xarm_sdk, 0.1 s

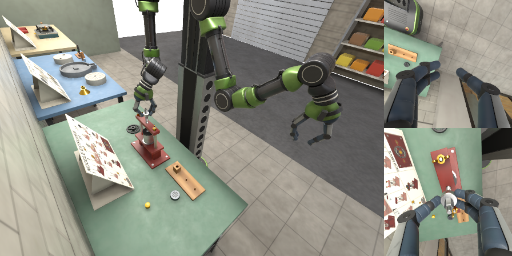R 337 113 295, 0 1 -100, -99 15 0, 24, tips 0 -21 145, 12 20 146, -12 20 146. L 83 744 460, 0 0 -100, -26 97 0, 30, tips 0 24 146, 12 -23 147, -12 -23 147. Base. Camera 693 789 856, -55 -52 -65, -74 67 9
right.set_servo_cartesian([336.5, 113.2, 294.6, 179.8, 0.3, -98.8])
right.set_gripper_position(159)
right.move_thumb(0.0, -20.6, 145.0)
right.move_index(11.5, 20.2, 146.0)
right.move_middle(-11.5, 19.8, 145.6)
left.set_servo_cartesian([83.2, 743.9, 460.5, 179.9, 0.2, -165.1])
left.set_gripper_position(203)
left.move_thumb(0.0, 24.5, 145.8)
left.move_index(11.5, -22.7, 146.5)
left.move_middle(-11.5, -22.8, 146.5)
base.move(0.0, 0.0, 0.0)

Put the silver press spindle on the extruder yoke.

right.set_servo_cartesian([336.3, 112.7, 295.0, 180.0, 0.0, -101.7])
right.set_gripper_position(58)
right.move_thumb(0.0, -11.1, 142.0)
right.move_index(11.5, 12.5, 143.6)
right.move_middle(-11.5, 11.3, 142.7)
left.set_servo_cartesian([83.2, 743.2, 460.8, 179.8, 0.2, -165.1])
left.move_thumb(0.0, 24.5, 145.7)
left.move_index(11.5, -22.8, 146.5)
left.move_middle(-11.5, -22.9, 146.5)
base.move(-0.1, 0.0, 0.0)
